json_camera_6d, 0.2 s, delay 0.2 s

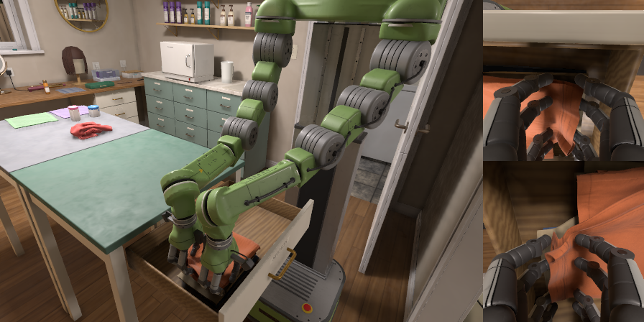R -140 281 741, 1 87 50, 58 -41 70, 30, tips 18 -23 146, 18 23 147, -18 23 146, -18 -23 146. L -52 313 687, -1 86 52, -57 42 -71, 28, tips 18 22 146, 18 -22 147, -18 -23 147, -18 23 146. Base. Camera 653, 5 -89 -45
{"right": {"position": [-0.140, 0.281, 0.741], "rotation": [-0.815, -0.279, 0.508, 0.579, -0.412, 0.704], "gripper": 0.030, "thumb": [0.018, -0.023, 0.146], "index": [0.018, 0.023, 0.147], "middle": [-0.018, 0.023, 0.146], "ring": [-0.018, -0.023, 0.146]}, "left": {"position": [-0.052, 0.313, 0.687], "rotation": [0.820, 0.305, -0.485, -0.572, 0.417, -0.706], "gripper": 0.028, "thumb": [0.018, 0.022, 0.146], "index": [0.018, -0.022, 0.147], "middle": [-0.018, -0.023, 0.147], "ring": [-0.018, 0.023, 0.146]}, "base": [0.000, 0.000, 0.000]}

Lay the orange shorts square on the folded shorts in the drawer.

{"right": {"position": [-0.146, 0.279, 0.730], "rotation": [-0.816, -0.276, 0.509, 0.579, -0.370, 0.727], "gripper": 0.028, "thumb": [0.018, -0.022, 0.146], "index": [0.018, 0.022, 0.147], "middle": [-0.018, 0.022, 0.147], "ring": [-0.018, -0.022, 0.146]}, "left": {"position": [-0.058, 0.311, 0.677], "rotation": [0.819, 0.303, -0.487, -0.572, 0.381, -0.726], "gripper": 0.028, "thumb": [0.018, 0.022, 0.146], "index": [0.018, -0.022, 0.146], "middle": [-0.018, -0.022, 0.147], "ring": [-0.018, 0.022, 0.146]}, "base": [0.000, 0.000, 0.000]}
